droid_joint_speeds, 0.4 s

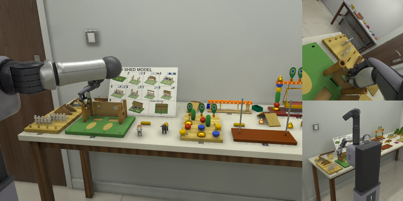R joints 91 52 75 89 -54 -58 -68, 496 -122 875, 0 0 -100, 0 100 0, 1, tips 13 31 105, 20 45 106, 5 44 105, -8 35 51. Torso joints 751. Base. Camera -631 -712 1296, 93 20 -32, 20 -98 -3

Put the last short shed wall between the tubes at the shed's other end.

[0.00, 0.00, -0.01, -0.01, 0.01, 0.00, -0.01, 1.00, 0.000, 0.000, 0.000, 0.000, 0.000, 0.000, 0.000, 0.000, 0.000, 0.000, 0.000, 0.000, 0.000, 0.000, 0.000, 0.000]
